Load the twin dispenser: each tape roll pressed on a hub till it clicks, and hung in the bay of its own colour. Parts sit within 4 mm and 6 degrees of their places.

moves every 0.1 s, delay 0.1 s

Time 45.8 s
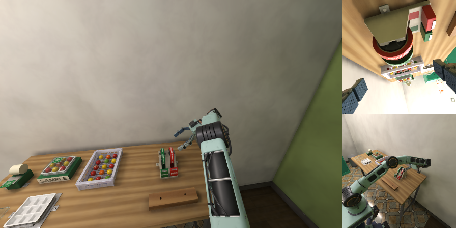C524 R512618409421560488515500401126e536559338

hold
hold
hold
hold
hold
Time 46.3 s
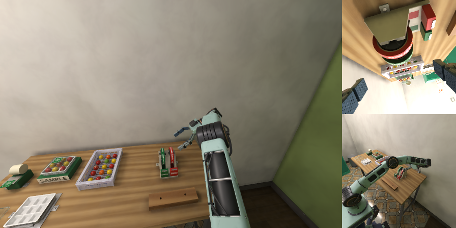C524 R512618409421560488515500401126e536559338

hold
hold
hold
hold
hold
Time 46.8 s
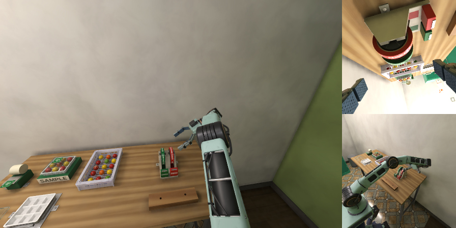C524 R512618409421560488515500401126e536559338

hold
hold
hold
hold
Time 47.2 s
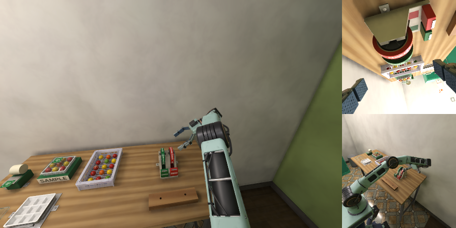C524 R512618409421560488515500401126e536559338

hold
hold
hold
hold
hold
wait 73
done
